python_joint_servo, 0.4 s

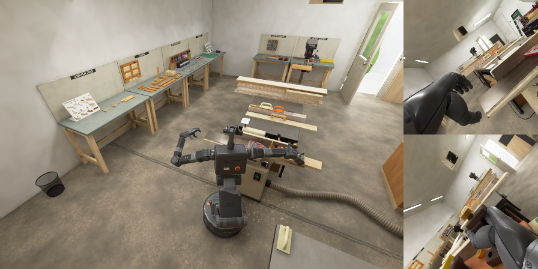R joints 53 97 -114 55 77 84 132, 302 -717 964, 76 64 14, 63 -77 10, 0, tips 16 49 119, 22 52 125, 5 42 120, -13 47 122, -27 53 109. L joints 23 63 1 109 107 -49 -34, 496 295 1012, 43 -45 -78, -54 56 -62, 58, tips 15 -10 124, 21 -83 125, 4 -83 125, -12 -84 121, -28 -85 110. Torso joints 230. Base. Camera -1240 302 2289, 80 -2 -59, -4 -100 -1
right.servo_j([0.917, 1.685, -1.990, 0.962, 1.346, 1.458, 2.307])
right.gripper.move(0.000)
right.move_thumb(0.016, 0.049, 0.119)
right.move_index(0.022, 0.052, 0.125)
right.move_middle(0.005, 0.042, 0.120)
right.move_ring(-0.013, 0.047, 0.122)
right.move_little(-0.027, 0.053, 0.109)
left.servo_j([0.409, 1.102, 0.021, 1.895, 1.875, -0.860, -0.591])
left.gripper.move(0.058)
left.move_thumb(0.015, -0.010, 0.124)
left.move_index(0.021, -0.083, 0.125)
left.move_middle(0.004, -0.083, 0.125)
left.move_ring(-0.012, -0.084, 0.121)
left.move_little(-0.028, -0.085, 0.110)
torso.move(0.230)
base.move(0.000, 0.000, 0.000)

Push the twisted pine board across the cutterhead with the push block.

right.servo_j([0.949, 1.693, -1.922, 1.126, 1.323, 1.366, 2.214])
right.move_thumb(0.023, 0.087, 0.092)
right.move_index(0.018, 0.023, 0.108)
right.move_middle(0.005, 0.037, 0.117)
left.servo_j([0.419, 1.101, 0.014, 1.889, 1.874, -0.863, -0.590])
left.move_middle(0.004, -0.083, 0.126)
left.move_ring(-0.012, -0.084, 0.122)
base.move(0.000, -0.001, -0.001)
